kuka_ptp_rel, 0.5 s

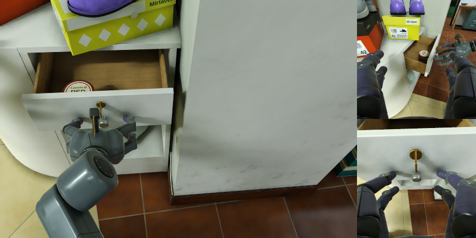R joints 48 23 -77 103 22 -49 130, 671 184 33, 56 55 -62, 70 -71 0, 94, tips 22 -57 176, 22 57 176, -22 56 176, -22 -56 176. L joints -34 24 50 126 -87 58 -139, 512 421 202, 88 -35 -32, -38 -93 -1, 151, tips 22 88 176, 22 -88 176, -22 -88 176, -22 88 176. Torso joints 395. Camera 413 -207 749, 46 31 -83, 63 -77 6

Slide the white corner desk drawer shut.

R: PTP_REL {A1 5.95, A2 -13.75, A3 -0.50, A4 -19.75, A5 5.39, A6 4.20, A7 -4.16}
R: GRIP(94.0)
L: PTP_REL {A1 0.00, A2 0.02, A3 0.01, A4 0.03, A5 -0.01, A6 0.00, A7 0.05}
